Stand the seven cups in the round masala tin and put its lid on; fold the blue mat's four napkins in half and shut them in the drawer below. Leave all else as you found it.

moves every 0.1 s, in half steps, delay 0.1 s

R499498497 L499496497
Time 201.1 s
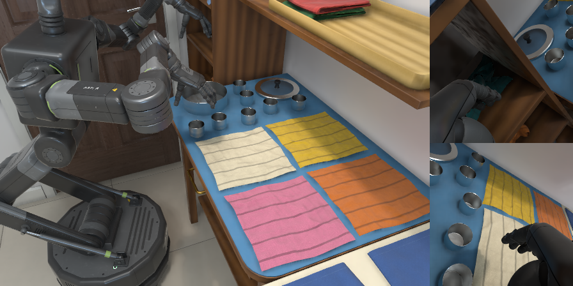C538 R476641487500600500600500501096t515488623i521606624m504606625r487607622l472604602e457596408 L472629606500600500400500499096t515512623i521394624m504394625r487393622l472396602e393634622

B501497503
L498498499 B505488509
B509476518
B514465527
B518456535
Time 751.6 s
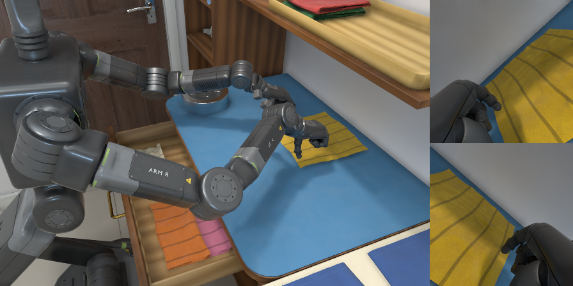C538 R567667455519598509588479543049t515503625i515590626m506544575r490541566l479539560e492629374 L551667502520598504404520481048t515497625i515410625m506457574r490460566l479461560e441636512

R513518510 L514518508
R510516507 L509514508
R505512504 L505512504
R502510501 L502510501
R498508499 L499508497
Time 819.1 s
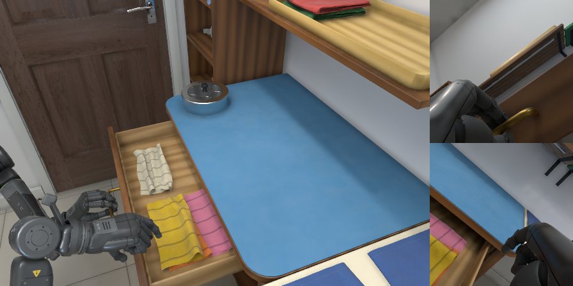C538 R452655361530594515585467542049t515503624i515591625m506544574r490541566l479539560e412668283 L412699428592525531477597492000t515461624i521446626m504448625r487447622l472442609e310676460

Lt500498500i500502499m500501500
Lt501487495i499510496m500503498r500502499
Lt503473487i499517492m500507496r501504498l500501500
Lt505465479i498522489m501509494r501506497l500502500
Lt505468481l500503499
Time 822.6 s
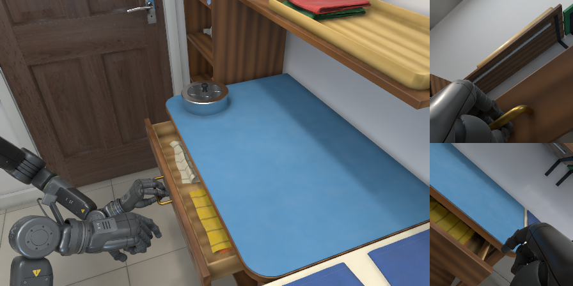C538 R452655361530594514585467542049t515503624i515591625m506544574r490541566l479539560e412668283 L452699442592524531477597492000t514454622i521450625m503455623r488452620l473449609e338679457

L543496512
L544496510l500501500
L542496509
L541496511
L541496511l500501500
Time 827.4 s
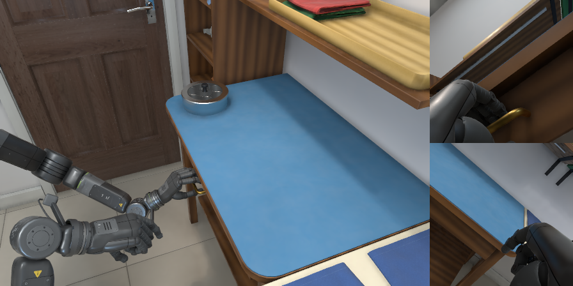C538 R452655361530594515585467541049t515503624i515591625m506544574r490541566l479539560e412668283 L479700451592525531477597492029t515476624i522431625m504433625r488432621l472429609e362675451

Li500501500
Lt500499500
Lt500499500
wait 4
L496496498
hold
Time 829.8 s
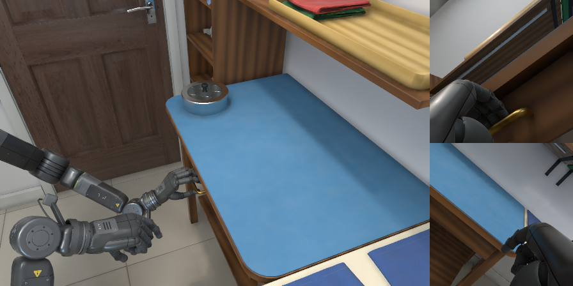C538 R452655361530594515585467542049t515503624i515591625m506544574r490541566l479539560e412668283 L476699450592525531476597492030t515476624i521430625m504430625r487430621l472428609e358676453

L475496492
L472498490
L467496490
L465496490
L467496490
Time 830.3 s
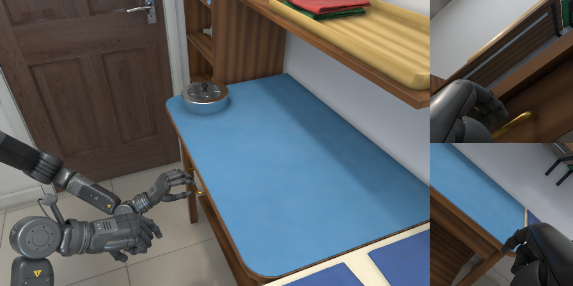C538 R452655361530594515585467542049t515503624i515591625m506544574r490541566l479539560e412668283 L468699448592525531476597492030t515476624i521430625m504430625r487430621l472428609e351678455

L475498493
L481498494
hold
hold
hold
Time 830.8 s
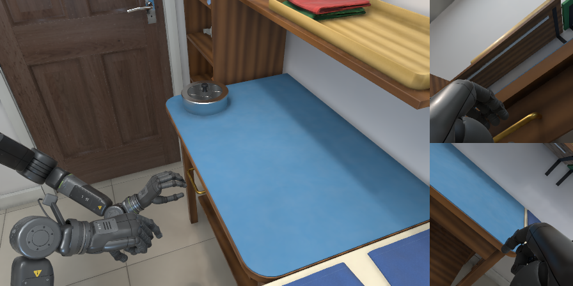C538 R452655361530594515585467542049t515503624i515591625m506544574r490541566l479539560e412668283 L463699446592525531476597492030t515476624i521430625m504430625r487430621l472428609e347678456

Rt500495500i500505500 L494496498t500507500i500494500m500494500r500494500l500494500
Rt500489500i500511500 L488496497t500512500i500488500m500488500r500488500l501491500
R497496501t500485499i500514499 L480496496t500517500i500484500m500484500r500484500l500484500
L473494493t500518500i500483500m500483500r500483501l500484498
L469492491499502497500t500518500i500483500m500483500r500482500l500484496
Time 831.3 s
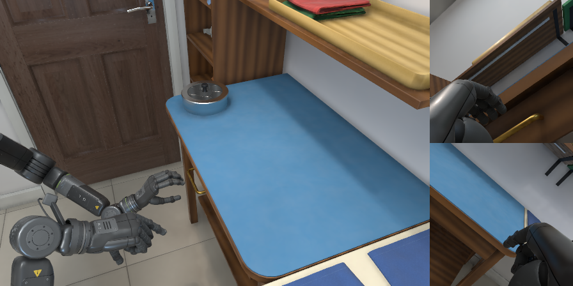C538 R452655361530594515585467542070t515489623i515604624m506544574r490541566l479539560e412668283 L460698445592525531476597492063t515492624i521414625m504414625r487414622l472412609e344679457

L469492491t500517500i500484500m500482500r500482500l500486494
Ri500501500 L469494491t500515499i500488500m500485500r500489500l499488494
L471492492r500492500l499493496
L482494497i500496499r500496500
L494496499
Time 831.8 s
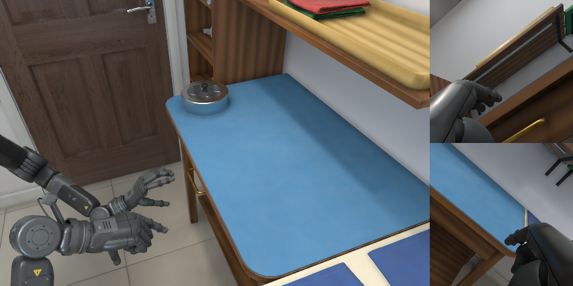C538 R452655361530594515585467542072t515488623i515606624m506544574r490541566l479539560e412668283 L453697443592524530477597492096t515512623i521397625m504394626r487394622l472396602e338679459

hold
hold
hold
R498496499
hold
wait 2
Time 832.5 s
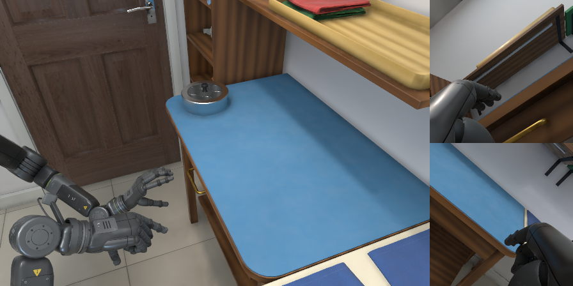C538 R452655361530594514585467542072t515488623i515606624m506544574r490541566l479539560e413668283 L453697443592524530477597492096t515512623i522394624m504394626r487394622l472396602e338679459

hold
hold
hold
hold
hold
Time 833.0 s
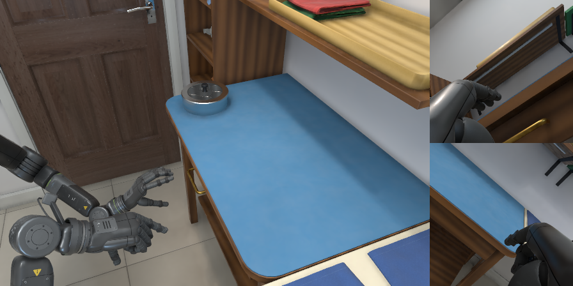C538 R452654361530594515585467542072t515488623i515606624m506544574r490541566l479539560e413668283 L453697443592524530477597492096t515512623i522394624m504394626r487394622l472396602e338679459

hold
hold
hold
hold
hold
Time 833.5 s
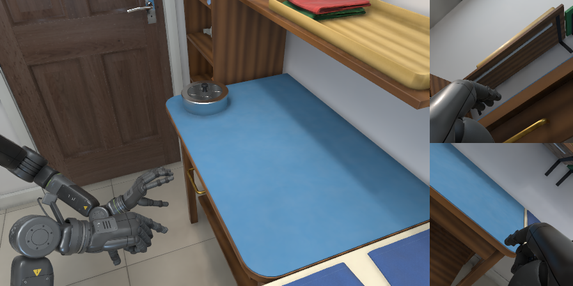C538 R452654361530594515585467542072t515488623i515606624m506544574r490541566l479539560e413668283 L453697443592524530477597492096t515512623i522394624m504394626r487394622l472396602e338679459

done
